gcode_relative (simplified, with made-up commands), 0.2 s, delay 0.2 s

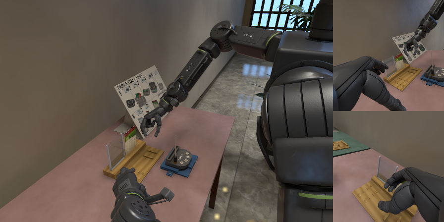R 513 -62 153, -18 44 -88, 91 40 1, 29, tips 13 19 105, 20 60 106, 5 60 106, -9 34 55, -18 33 50. L 380 196 181, 9 -61 -78, -87 34 -36, 81, tips 13 10 103, 18 -89 104, 3 -89 105, -11 -90 102, -24 -88 86. Base. Camera 121 520 630, 43 -77 -47, -88 -48 0

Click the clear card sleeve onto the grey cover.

T1 G91 G1 X36.2 Y19.5 Z13.9 A2.1 B1.1 C-6.4 S29.4
